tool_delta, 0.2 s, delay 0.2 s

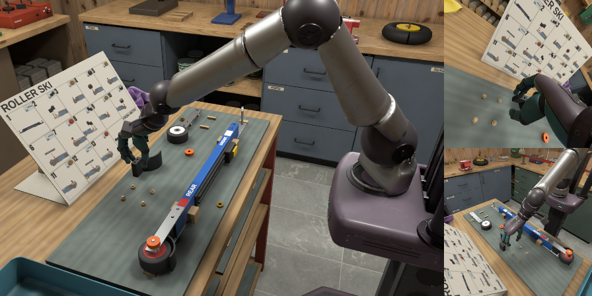R -221 575 807, 1 100 0, -83 1 55, 33, tips 15 23 124, 23 71 125, 6 71 125, -10 41 66, -21 39 60. Base. Camera 676, 0 55 83, 100 -1 0

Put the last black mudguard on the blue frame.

R465543511499501473499t500500500i501500501m500500500r500500500l500500499
